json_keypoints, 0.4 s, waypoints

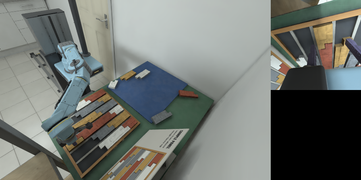R 688 -316 73, 0 -1 -100, -100 1 0, 72. Camera 1012 -289 700, -43 52 -74, 72 69 7
{"arm": {"points": [687.5, -314.9, 193.1, 734.0, -316.3, 73.3, 642.1, -315.5, 72.9]}}

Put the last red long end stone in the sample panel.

{"arm": {"points": [680.4, -229.8, 226.8, 736.4, -227.4, 111.1, 645.0, -232.7, 103.3]}}
